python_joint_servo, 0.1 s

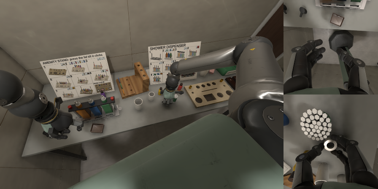R joints 85 60 -123 99 -53 -8 -29, 439 -387 20, -1 1 -100, -91 42 1, 31, tips 0 -26 144, 23 8 147, 0 24 146, -23 5 145. L joints 117 40 -118 134 -69 8 -101, 387 174 251, 1 0 -100, -22 -98 -1, 30, tips 0 25 145, 23 -30 147, 0 -22 147, -23 -30 146. Torso joints 825. Base. Head -26 55. Camera 120 -32 741, 52 -25 -82, -43 -90 0
right.servo_j([1.477, 1.056, -2.153, 1.730, -0.919, -0.136, -0.499])
right.gripper.move(0.031)
right.move_thumb(0.000, -0.026, 0.144)
right.move_index(0.023, 0.008, 0.147)
right.move_middle(0.000, 0.024, 0.146)
right.move_ring(-0.023, 0.005, 0.145)
left.servo_j([2.050, 0.691, -2.056, 2.346, -1.205, 0.137, -1.771])
left.gripper.move(0.030)
left.move_thumb(0.000, 0.025, 0.145)
left.move_index(0.023, -0.030, 0.147)
left.move_middle(0.000, -0.022, 0.147)
left.move_ring(-0.023, -0.030, 0.146)
torso.move(0.825)
base.move(0.000, 0.000, 0.000)
head.move(-0.446, 0.959)

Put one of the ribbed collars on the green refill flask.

right.servo_j([1.491, 1.065, -2.148, 1.749, -0.936, -0.138, -0.491])
right.gripper.move(0.016)
right.move_thumb(0.000, -0.015, 0.141)
right.move_index(0.023, -0.001, 0.144)
right.move_middle(0.000, 0.018, 0.145)
right.move_ring(-0.023, 0.003, 0.144)
left.move_middle(0.000, -0.023, 0.147)
